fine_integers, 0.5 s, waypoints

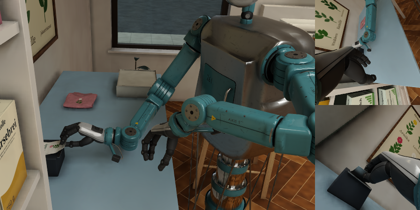R 634 -108 101, 82 -26 -52, 49 -16 86, 0, tips 15 44 122, 21 55 124, 4 57 124. L 420 190 187, 30 9 -95, -25 97 2, 39, tips 15 -20 124, 21 -74 125, 4 -74 125. Base. Camera 697 848 710, -35 -83 -44, -93 36 5
63410,-10762,10053,17857,13020,7411,0,1546,4374,12202,2064,5509,12427,415,5675,12420,41956,18953,18741,-3460,28068,809,3942,1493,-1973,12424,2141,-7399,12534,428,-7430,12510,0,0,0

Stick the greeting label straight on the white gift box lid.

63647,-10844,11240,17846,13022,7409,0,1546,4874,12002,2064,4809,12227,416,5470,12316,41950,18940,18738,-3460,28069,811,3933,1484,-1994,12423,2145,-7390,12535,426,-7424,12514,-3,-23,-1
